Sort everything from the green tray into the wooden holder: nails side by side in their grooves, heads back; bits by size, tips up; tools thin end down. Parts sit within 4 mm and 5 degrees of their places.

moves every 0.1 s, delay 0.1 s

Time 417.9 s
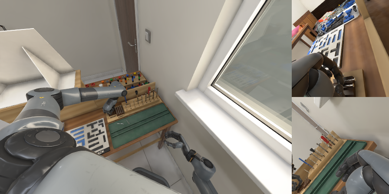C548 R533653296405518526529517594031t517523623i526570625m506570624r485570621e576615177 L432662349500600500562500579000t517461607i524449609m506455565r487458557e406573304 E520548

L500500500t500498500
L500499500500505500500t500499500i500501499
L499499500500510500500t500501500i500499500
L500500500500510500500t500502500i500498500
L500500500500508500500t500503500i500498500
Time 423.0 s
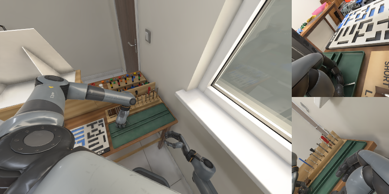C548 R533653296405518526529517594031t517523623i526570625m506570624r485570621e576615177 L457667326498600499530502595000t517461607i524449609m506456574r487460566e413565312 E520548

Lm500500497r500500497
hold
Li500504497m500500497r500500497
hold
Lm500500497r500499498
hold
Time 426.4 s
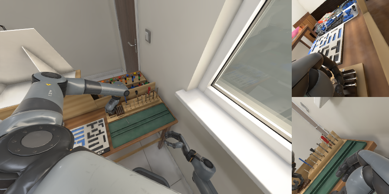C548 R533653296405518526529517594031t517523623i526570625m506570624r485570621e577615177 L436662350500600498565501576000t517461607i524449609m506456565r487458558e413561312 E520548

L499500499500512500500t500503500i500497500
L500500499500508500500t500504500i500495500m500500501r500500501
Lt501505500i501493500m500501505r500501504
Lm500501507r500501506
Lt500502500m500500506r500501506
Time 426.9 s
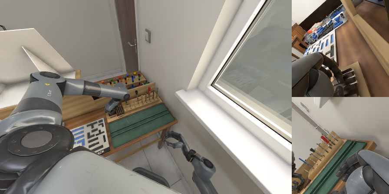C548 R533653296405518526529517594031t517523623i526570625m506570624r485570621e577615178 L435662349500600498577501564000t517464607i525445609m506456566r487459558e412561312 E520548

L500499500t500501500i500498500m500499505r500500505
L501493500t500502500i500498500
L504487498t500501500m500500502
L514481491500497500500
L525478483500494500500
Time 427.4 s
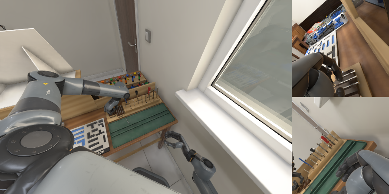C548 R533653296405518526529517594031t517523623i526570625m506570624r485570621e577615177 L436660349500600498577501564004t517468607i525439609m506456574r487460566e411559311 E520548

L538482475499492499500e503492503
L547490469499490499500e510498507
L549500467499488500500
L546508469498489499500
L537514475498491499500
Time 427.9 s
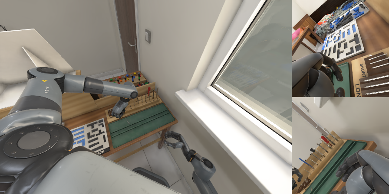C548 R533654296405517526529517594031t517523623i526570625m506570624r485570621e576615178 L457653336501600498565501576004t517468607i525439609m506456575r487460566e414558314 E520548

L526516482499492499500
L515515489
L506511496500498499500
L502506499
hold
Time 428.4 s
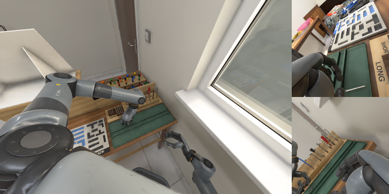C548 R533654296405518526529517594031t517523623i526570625m506570624r485570621e576615178 L470660327502600497556501583004t517468607i525439609m506456575r487460566e420565316 E520548

L500500500500500500500
hold
L499500500
L498503502
L496507505
L494510507
